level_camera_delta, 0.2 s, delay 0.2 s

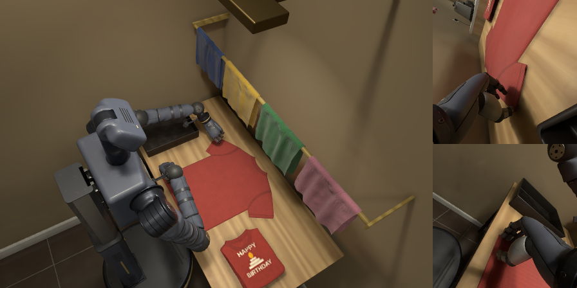R -196 1425 822, 0 100 0, -48 0 87, 31, tips 15 24 124, 21 70 125, 4 70 125, -12 70 122, -28 72 109. L 66 1424 1082, 37 90 21, -49 0 87, 18, tips 15 -24 124, 15 -70 126, 6 -43 75, -10 -40 66, -21 -39 60. Base. Camera 2248, 3 81 59, 100 -4 0

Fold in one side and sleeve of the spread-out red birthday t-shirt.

R500502500500500500501t500499500i500501500m500500500r500501500l500500500 L500503500500500500501t500500500i499500500m500500500r500500500l500500500 B500500500
